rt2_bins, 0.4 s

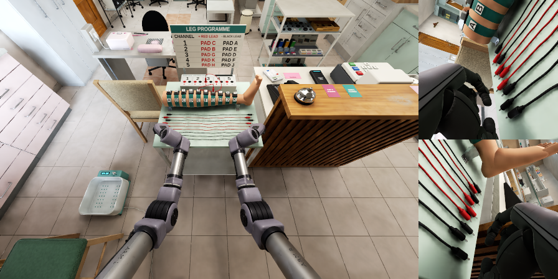R 655 -284 876, 0 -51 -86, 97 -22 14, 9, tips 15 30 108, 22 63 109, 5 44 74, -11 40 66, -27 38 59. L 656 284 874, 0 50 -86, -97 -22 -13, 8, tips 15 -30 108, 22 -63 109, 5 -43 74, -11 -40 66, -27 -37 59. Base. Head 0 60. Camera 227 0 1579, 50 0 -87, 0 -100 0

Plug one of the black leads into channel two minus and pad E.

0 129 127 118 95 128 130 232 128 128 128 128 128 128 128 128 128 128 128 128 128 128 128 130 129 118 162 128 126 235 128 128 128 128 128 128 128 128 128 128 128 128 128 128 128 128 128 128 128 128
